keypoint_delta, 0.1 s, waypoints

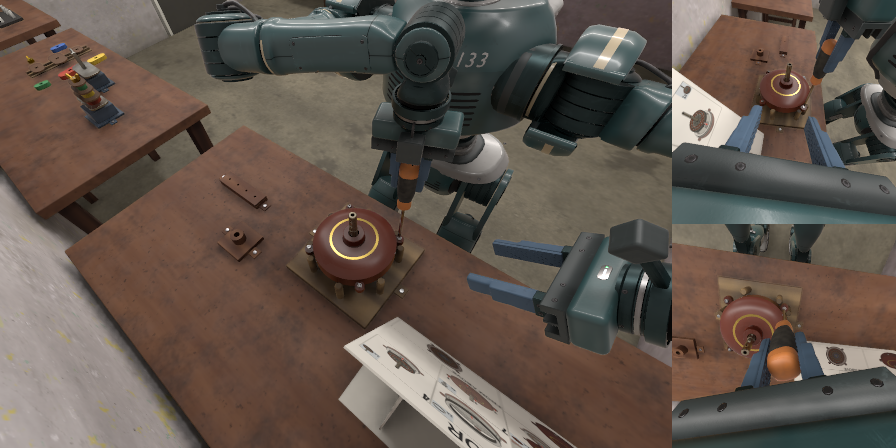R 85 375 338, 0 100 -1, 94 0 -33, 29. L 162 350 171, -64 54 55, 68 7 73, 54. Base. Camera 623, -7 82 57, 100 8 0

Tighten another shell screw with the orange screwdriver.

R500499501527501479476501520 L501501499499498502499498502 B500500500
